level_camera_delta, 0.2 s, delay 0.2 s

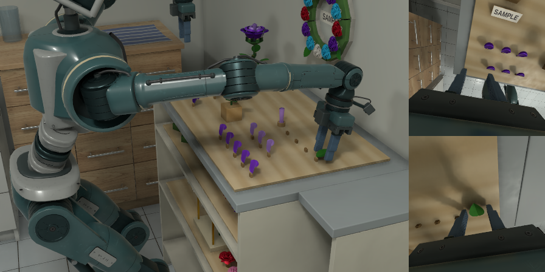R 298 679 1247, -20 98 -7, 32 0 -95, 43. L -76 534 1815, 0 100 0, 32 0 -95, 46. Base. Camera 713, -1 45 89, 100 2 0

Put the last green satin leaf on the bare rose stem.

R500500500500500500481 L500500500
